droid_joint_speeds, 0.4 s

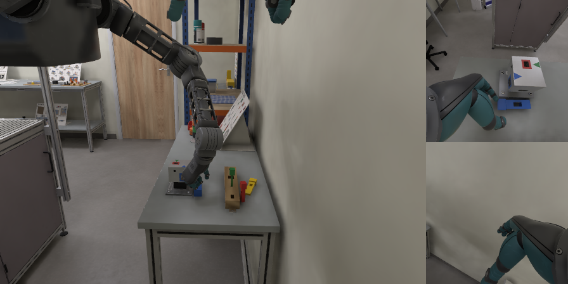R joints 27 120 -17 125 102 -51 29, 438 -411 588, 0 0 -100, 100 0 0, 96, tips 15 -12 123, 21 106 124, 4 106 125, -13 107 122. L joints 58 20 -111 80 71 -77 -76, 367 159 69, 30 57 -77, 81 27 51, 23, tips 15 -20 124, 15 -74 125, 6 -44 74, -10 -40 66. Torso joints 625. Base. Camera 432 -763 557, -2 94 -34, 100 3 1

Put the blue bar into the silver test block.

[0.00, 0.00, 0.00, 0.00, 0.00, 0.00, 0.00, 0.00, 0.000, 0.000, 0.000, 0.000, 0.000, 0.000, 0.000, 0.000, 0.000, 0.000, 0.000, 0.000, -0.08, -0.14, 0.08, -0.41, 0.41, -0.26, -0.82, 0.76, 0.000, 0.000, 0.000, 0.000, 0.000, 0.000, 0.000, 0.000, 0.000, 0.000, 0.000, 0.000, 0.000, 0.000, 0.000, 0.000]
